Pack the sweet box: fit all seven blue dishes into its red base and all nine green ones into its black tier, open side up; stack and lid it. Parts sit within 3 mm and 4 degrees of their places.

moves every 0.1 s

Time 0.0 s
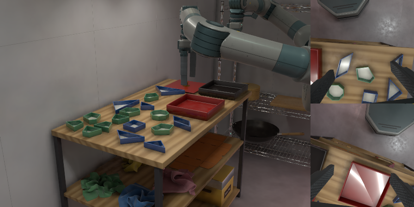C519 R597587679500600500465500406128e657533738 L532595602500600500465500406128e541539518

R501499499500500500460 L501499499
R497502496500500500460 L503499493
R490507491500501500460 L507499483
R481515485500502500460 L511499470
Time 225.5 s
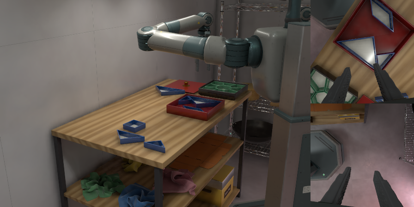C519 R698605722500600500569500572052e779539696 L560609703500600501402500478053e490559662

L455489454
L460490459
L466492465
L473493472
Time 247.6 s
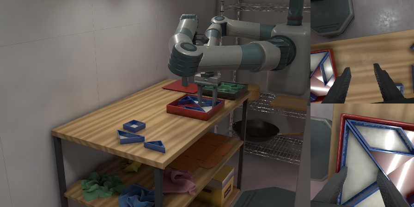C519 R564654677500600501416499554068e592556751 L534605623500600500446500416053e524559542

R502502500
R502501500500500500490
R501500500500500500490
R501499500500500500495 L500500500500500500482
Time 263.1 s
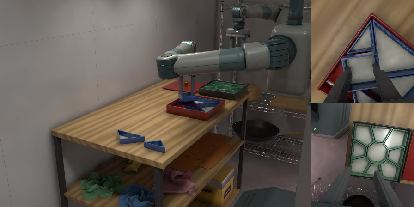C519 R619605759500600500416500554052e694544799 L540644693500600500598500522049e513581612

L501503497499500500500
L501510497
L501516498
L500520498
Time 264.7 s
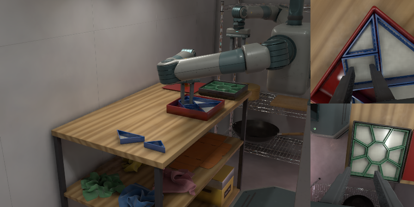C519 R619605759500600500416500554052e694544799 L540653692500600499598500522035e514587611

L499471497
L494462490e495475493
L486459479500498500500
L476467464500494500500
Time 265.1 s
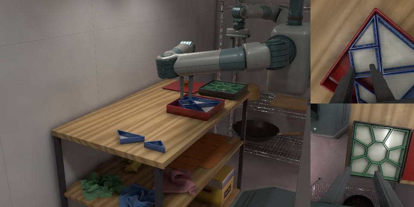C519 R620605759500600500416500554052e694544799 L537642688500600500597500523035e512581609

L467479452500490500486
R500499498 L461490444500487500500
L459497441500486500500
L458500440500486500500
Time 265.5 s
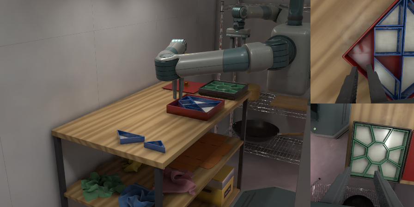C519 R619605759500600500416500554052e694544799 L524638671500600500593500536021e511577590

L458501440500485500500
L458502440499485500500
L458502440499485500500
L458502440499485500500e514495446
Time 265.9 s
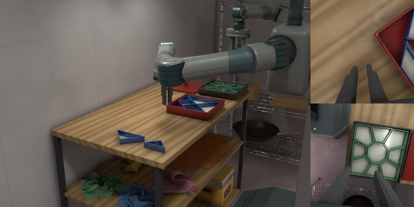C519 R619605759500600500416500554052e694544799 L510639651500600500586500552021e514577569

L458502440500485500500e515493451
L458501441500485500500
L458501441500485501500
L459501441500484501500
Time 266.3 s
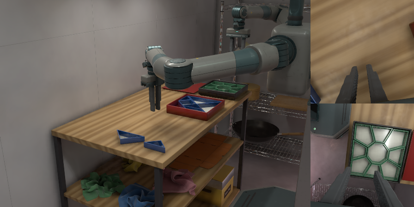C519 R619605759500600500416500554052e694544799 L495640632500600500575500566021e519575552

L459502440500484501500
L459502440500485500500
L458501441500485500500
L459501442499486501500
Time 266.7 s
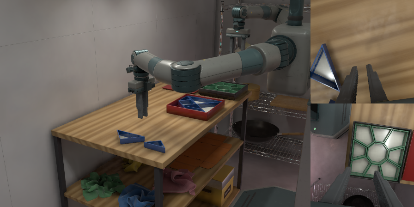C519 R619605759500600500416500554052e694544799 L481641613501600501562499578021e525575541

L461501444499487501500
L466501450499490501500
L470500456500493501500
L476500466e503497495
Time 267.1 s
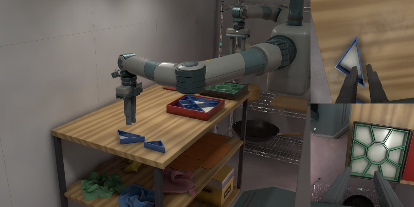C519 R619605759500600500416500554052e694544799 L469641597501600500553499585021e528574535

L482500473e502495496
L489499484e500498500
Le499498501
hold
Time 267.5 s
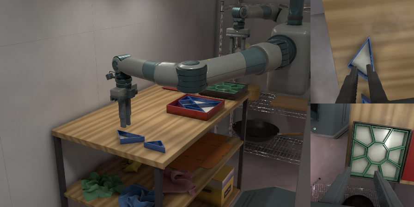C519 R619605759500600500416500554052e694544799 L465641591500600500553500585021e529573534

L501500499
hold
hold
L501512500
L501525501499499500500
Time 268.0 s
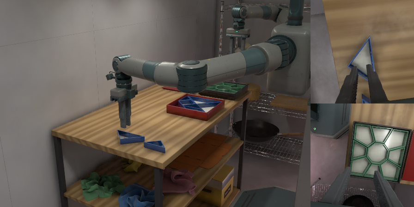C519 R619605759500600500416500554052e694544799 L465642591500600500553500585021e529573534

L501534501
L501534500
L501527500
L502519499
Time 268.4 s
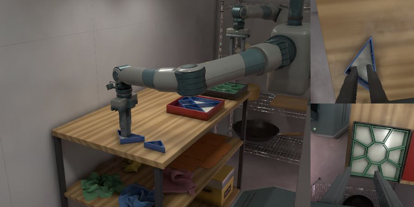C519 R619605759500600500416500554052e694544799 L465652591500600499552501585021e528577535

L501512500
L501507500500500500522
L501504500
hold
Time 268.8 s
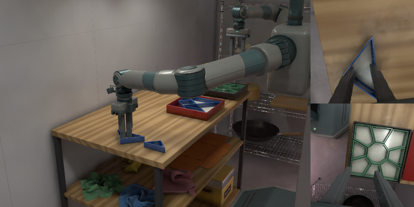C519 R619605759500600500416500554052e694544799 L465657591500600499552501585036e528578536

L501500500
L501497500
L501487500
L502475501
L504460505501501500500
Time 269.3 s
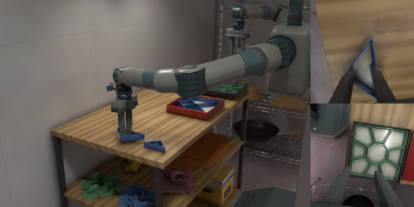C519 R619605759500600500416500554052e694544799 L465652591500600499552500585036e528577535

L509452511500503500500
L518456526500507500500
L527466540500511500500
L535479552500514500500
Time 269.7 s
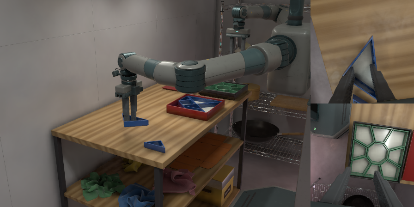C519 R619605759500600500416500554052e694544799 L471639600500600500559500581036e528573536

L538488556500515500500
L540494558500516500500e485499525
L540497559500517499500
L541498559500517499500
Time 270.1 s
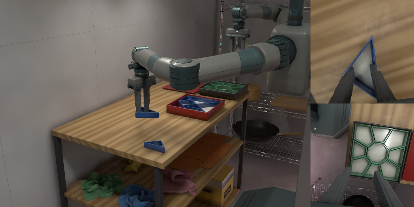C519 R619605759500600500416500554052e694544799 L484638620499600499573501568036e523573543

L541499559501517499500
L540499559501517500500
L540499559501517500500
L540499559500517500500
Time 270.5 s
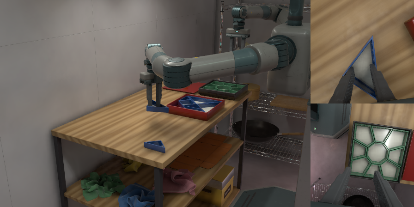C519 R619605759500600500416500554052e694544799 L497638639499600500585501553036e518575555

L540499558500517499500
L540499559500517499500e485503552
L540499558501517499500e487502555
L539501557501516500500e489501555
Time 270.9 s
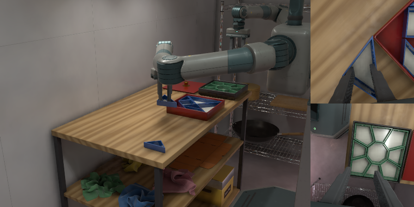C519 R619605759500600500416500554052e694544799 L510638659500600499594500535036e513576572

L537504554501515500500e492505555
L533507548501512500500
L528510540500508500500
L522512531
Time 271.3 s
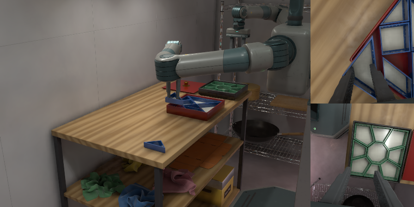C519 R619605759500600500416500554052e694544799 L521641674500600499597501523036e511578589

L517512523
L510508513
L505504506
hold
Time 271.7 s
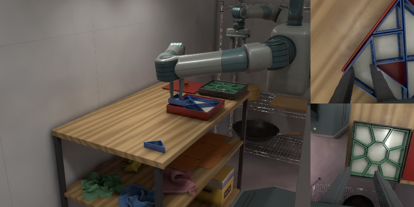C519 R619605759500600500416500554052e694544799 L524643679500600499598501522036e511580596

hold
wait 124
L500501498
L500503497
L500510497
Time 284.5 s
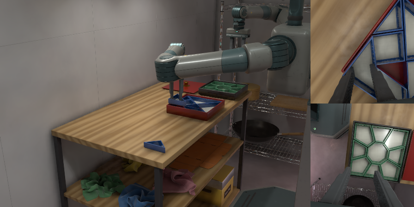C519 R619605759500600500416500554052e694544799 L524644679500600499598500522036e511580595

L501515498
L501519499
L500520499
L500518499
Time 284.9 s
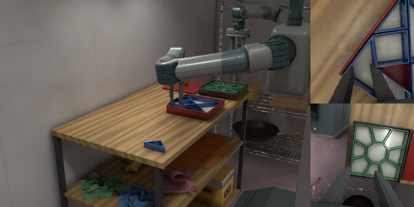C519 R619605759500600500416500554052e694544799 L524649679500600499597500522036e512584595

L501514499
L501508499
L501505499
hold
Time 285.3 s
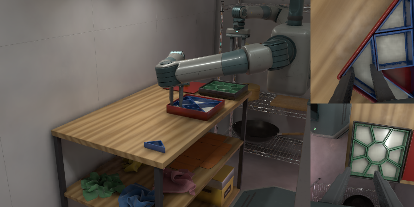C519 R619605759500600500416500554052e694544799 L524654679500600499598501522036e512586595

L500501499500500500490
L500500499500500500490
L500499499501500500490
L501497499501500500495
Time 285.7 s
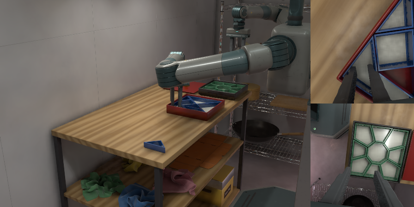C519 R619605759500600500416500554052e694544799 L524654679500600499598500522025e512586595

L501493499
L501483499
L500472497
L498463489500499500500
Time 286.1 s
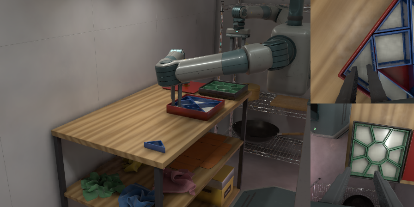C519 R619605759500600500416500554052e694544799 L524650679500600500598500522021e512584594

L495459477500498500500
L491467460500494500500
L488479444500490500479
L486491434500486500500e508490435
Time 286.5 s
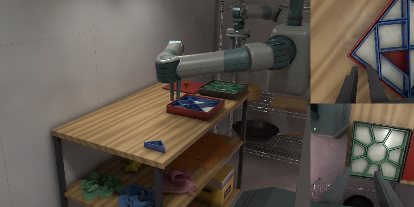C519 R619605759500600500416500554052e694544799 L522639668499600501596501528021e512578584

L485498430499484499500
L484500430499484499500
L484501430499484500500
L485502430500484500500
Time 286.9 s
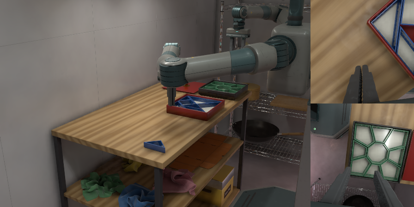C519 R619605759500600500416500554052e694544799 L516639645500600500590500544000e516576560

L485502430500484500500
L485502430500484500500
L485502430500483500500
L485502430499483500500
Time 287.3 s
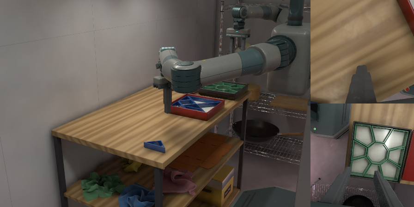C519 R619605759500600500416500554052e694544799 L511639625500600501581500558000e526575538

L485502430499484500500
L485502430499484500500
L485502431500484500500
L485501432500484500500
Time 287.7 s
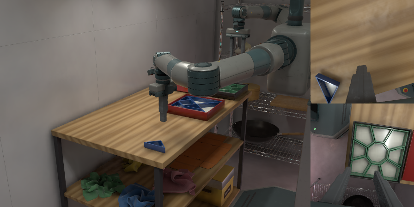C519 R619605759500600500416500554052e694544799 L505641599500600500567500574000e539572521

L486501435500485500500
L488501441499489500500
L490501449499492500500
L492501459
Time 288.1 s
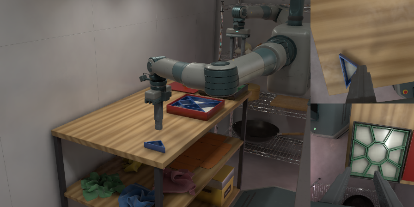C519 R619605759500600500416500554052e694544799 L500641581500600500556499583000e550569510

L494500469
L496499481
hold
L500499497
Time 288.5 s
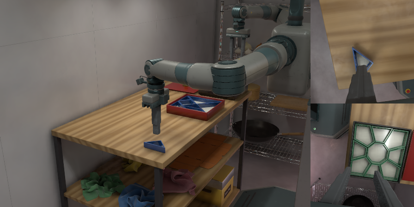C519 R619605759500600500416500554052e694544799 L498642571500600500554500584000e554568507

hold
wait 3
L502499501
hold
L502499501
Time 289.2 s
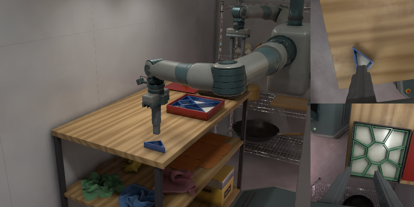C519 R619605759500600500416500554052e694544799 L498642571500600500554500584000e554568507

hold
hold
L501512500
L501524500
